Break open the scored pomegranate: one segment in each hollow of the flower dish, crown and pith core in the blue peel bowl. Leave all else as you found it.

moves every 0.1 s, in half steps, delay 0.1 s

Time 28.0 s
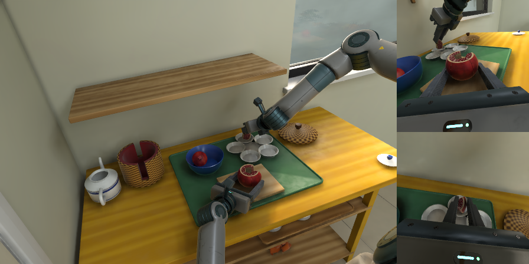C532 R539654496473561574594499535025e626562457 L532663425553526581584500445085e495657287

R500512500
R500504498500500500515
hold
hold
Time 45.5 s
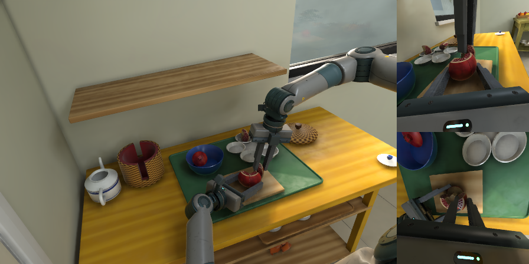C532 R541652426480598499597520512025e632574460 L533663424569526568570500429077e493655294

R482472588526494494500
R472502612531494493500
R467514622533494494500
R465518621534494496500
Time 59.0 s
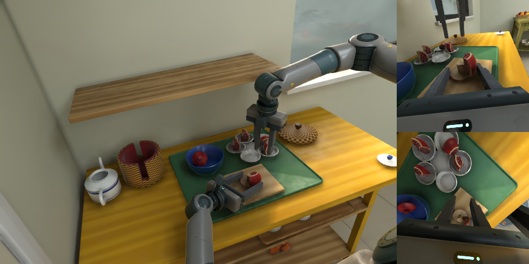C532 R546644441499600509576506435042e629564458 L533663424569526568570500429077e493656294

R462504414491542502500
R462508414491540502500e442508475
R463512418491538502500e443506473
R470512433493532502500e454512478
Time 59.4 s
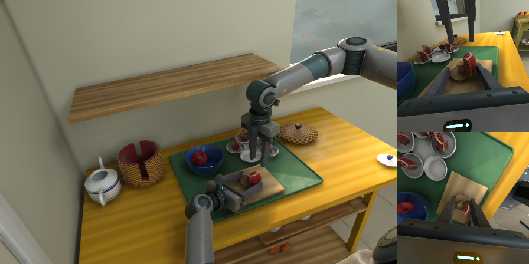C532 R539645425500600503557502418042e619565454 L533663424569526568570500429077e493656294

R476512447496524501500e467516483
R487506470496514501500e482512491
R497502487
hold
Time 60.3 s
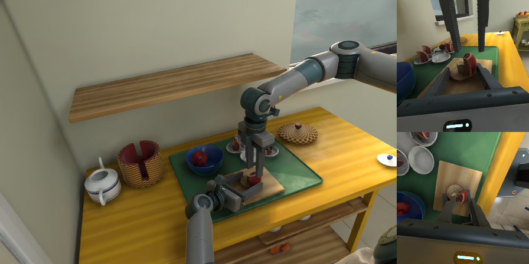C532 R534648417500600500545500410042e612567451 L533663424569526568570500429077e493655294

R502528499
R502530499
R502530499502502500500
R502524499
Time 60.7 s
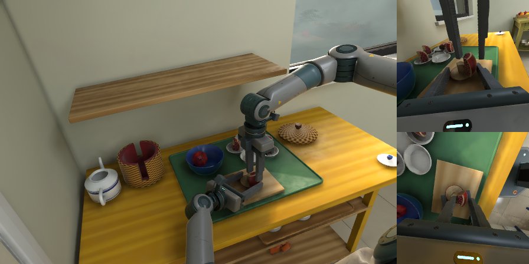C532 R534653417500600500544500410042e611569451 L533663424569526568570500429077e493655294

R502516499
R502506500500502502479
R502502500
L502498500500500500524
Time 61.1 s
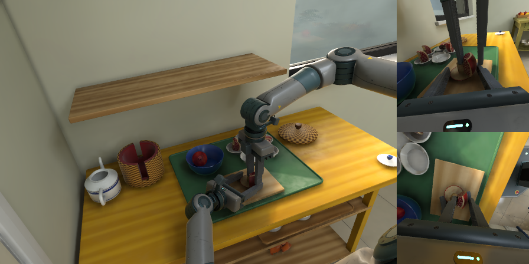C532 R534656417500600500543500410027e611572451 L533663424569526567570500428076e493655294

R504500499500500500500
R504500499500498500500 L500498498
R504498501500490500500 L500498498498502501500
R508498502500480500500 L500496498497504505500
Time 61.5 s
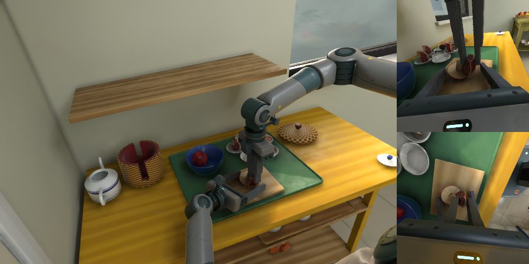C532 R534656417500600500543500410024e611572451 L533663424569526567570500428101e493655294

R509498504500470500497 L502496500496506509500
R511498505500462500500 L502496499493510511500
R511498505500458500500 L500494498490512514500
R513498507500456500500 L500494498488514515500
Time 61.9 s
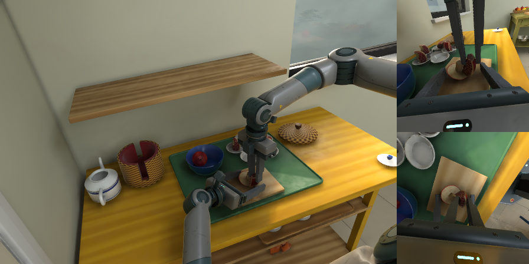C532 R535656417500600500560500420024e612572451 L533662424571531563567501425101e491653296

R511498507500454500500 L500494500489514518500
R510498509500454500500 L500492500490514516500
R510498509500454500500 L500494498489514518500
R510498509500456500500 L499494498487514517500
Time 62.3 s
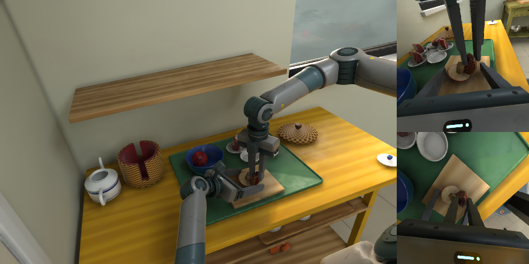C532 R537656419500600500580500440024e614572452 L533662424572543555560502420101e486647302

R508498510500456500500 L499494498487514517500
R508498510500456500500 L499492498490516516500
R506498510502456500500 L500494498489516518500
R506498510502456500500 L499494498489516518500
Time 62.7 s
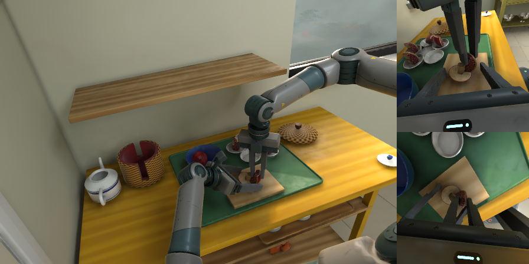C532 R538656421500600500593500464024e615573453 L532661424572553545552502414101e483641309

R506498510500456500500 L499492498487514517500
R505498512500454500500 L498492500488514515500
R503498511500454500500 L498492500490512516500
R501498511500456500500 L499494498492512515460
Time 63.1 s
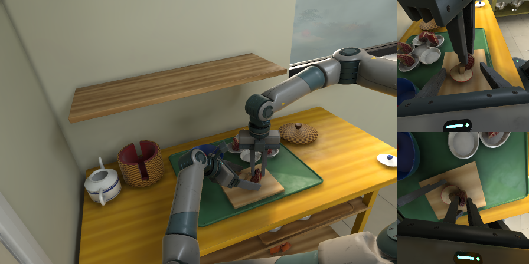C532 R539656422500600500599500488024e616573454 L531660423570562535545501410101e480636316

R502498509500462500500 L499496498493508511460
R502498507500470500500 L500496498494506507460
R501498502502482500500
R502498500 L502496499500502502500
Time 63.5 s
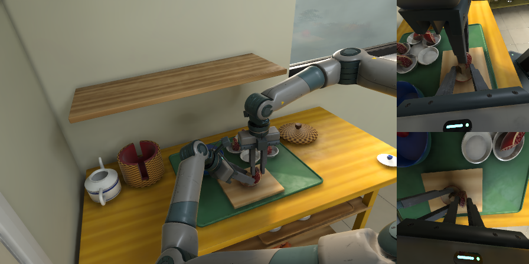C532 R538656424500600500599500514024e617573454 L531660423567569528539500408040e480632321

hold
hold
hold
L502500500500500500474
L500500500
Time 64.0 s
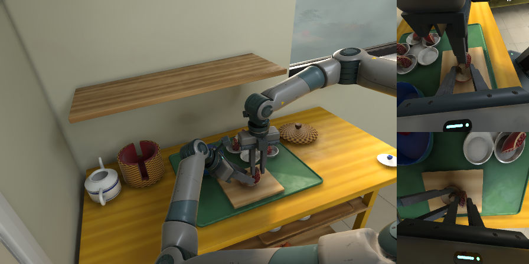C532 R538656424500600500599500516024e617573454 L531659423567569528538500408040e479631322

hold
R502500500500500502500
R504500501498498508500
R506498501497500514500e535506517 L500498498500500500494
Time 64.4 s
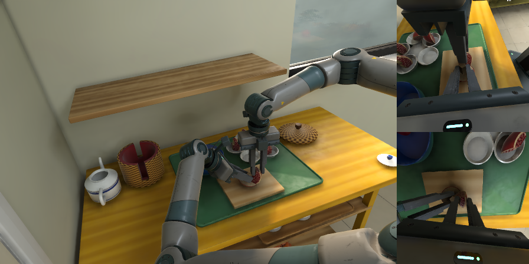C532 R538656424500600500599500516024e617573454 L531660423567569528538500408019e480631322

R508500500497500520500 Le499500506
R510498501497500522500e550510523
R511498499496500524500e554512522 Le500504508
R510492501497500522500
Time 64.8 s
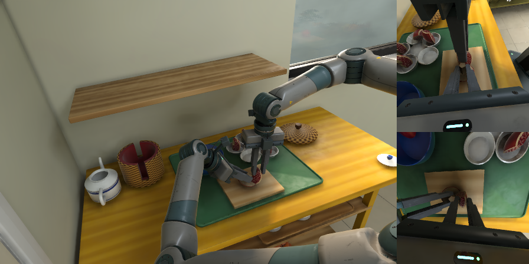C532 R539656425491600499598509516024e624575457 L530660423567569528538500408018e479631321

R512480501
R511458507500500506500 L502496500
R510444527505500497500 L500482502500498502500
R510444552510500492500 L495464505500494502500
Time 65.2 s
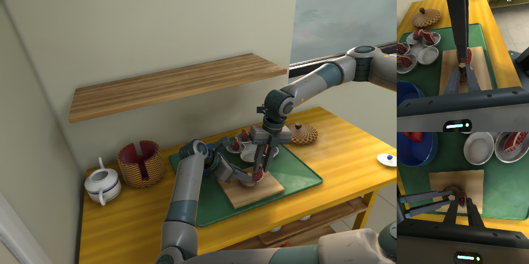C532 R541654425480598497597520516024e631574460 L530660423567569528538500408018e479632322

R505466588516502487500 L489436510500490502500
R500496614518502486500 L480420515498486501500
R495514627520502486500 L462420529497478503500
R495520625520502486500 L444436544497470505500
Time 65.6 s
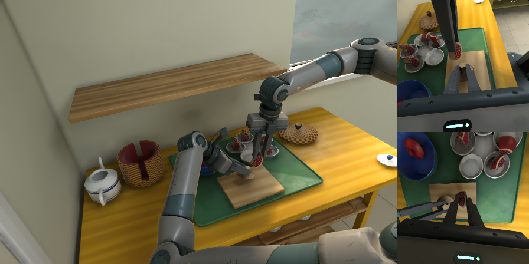C532 R542646439486599505598513516024e632568460 L528650425564570531543500410018e477627323

R497516600517502490500 L429462554497464505500
R499512570512500493500 L419484560497460505500
R501506537507500496500 L416498563497458505500
L413504565494456507500
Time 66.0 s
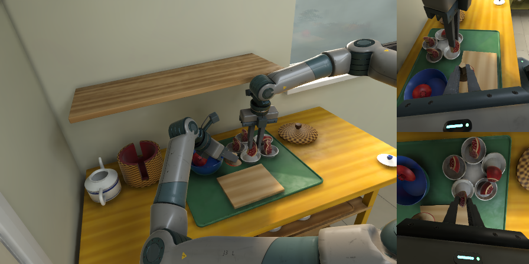C532 R541649456493599514599505516024e629569459 L518643433557572539558499418018e475621326

R501498504 L414504563494456507500
L417504559496460507500
L432504549498466508500
L449502537499476506500
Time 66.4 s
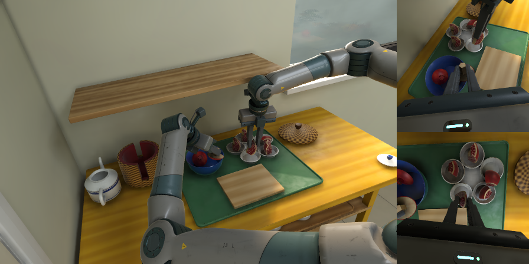C532 R540650460495599516599503516024e628569458 L501644445541576550579498439018e475618330

L472500520499486504500
hold
hold
hold
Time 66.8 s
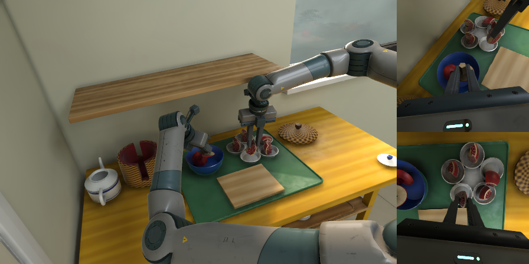C532 R540650460494599516599503516024e628569458 L494644450533577554585500448018e476616332

hold
hold
R502508500 L502516500
R504520501 L502538500e506514501
R503534503498500500500 L503564503e511524499
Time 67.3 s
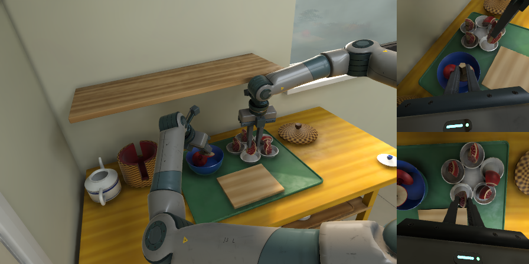C532 R540650460494599516599503516024e628569458 L494645451533577554585500448018e476617332

R501540504 L501576502
R501536504498500500500 L501566502500498500500
R502528500 L502550500
L502526499
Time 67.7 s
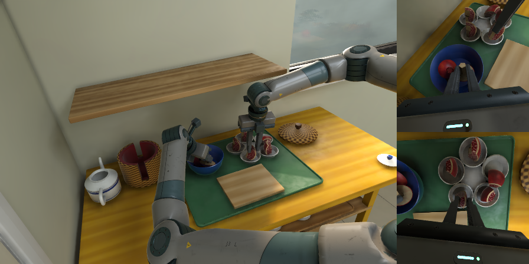C532 R540658461495599515599503516024e627573458 L494658451533578554585499448018e478622331

R502504499500500500515 L502510499500500502511
L503500497
R502498499
L500496498
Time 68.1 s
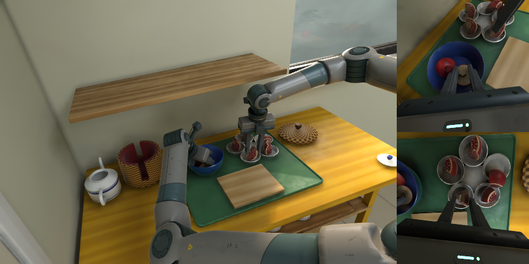C532 R540659461495599515599502516039e627574458 L494661451533578554585500448029e478623331

R502494499 L500494498
R503482497 L499480496
R503466495 L498464491
R509444488e508462500 L496438484
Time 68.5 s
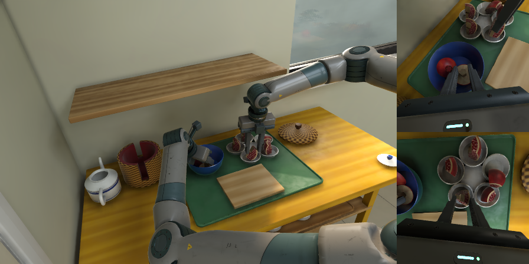C532 R540658461495599515599502516039e627574458 L494660451533578554585500448029e478623331

R517426482500500502531e516452502 L493420478500500500540
R538422471e531454508 L493410461500500500540
R559428461e547460512 L495412445500500500539
R573440455e555462512 L504422429
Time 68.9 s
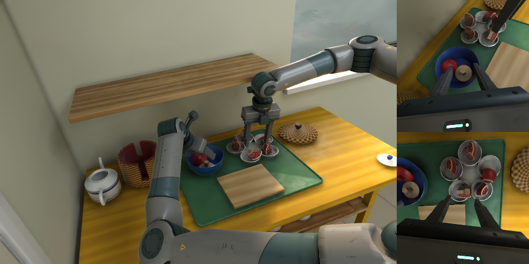C532 R544646457494599515599503516070e631566459 L492646446532578554586500448070e475618329

R573452457 L507438421
R558464465 L509456432
R542474473 L506470450
R524486486499500498500 L505484472
